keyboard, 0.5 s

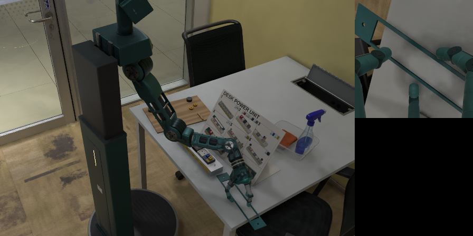R 324 1297 1072, 15 93 -33, -38 36 85, 77, tips 0 -47 153, 40 23 152, -41 23 152. Base. Camera 1323, 2 62 78, 100 -2 0

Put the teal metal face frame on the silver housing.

> f8
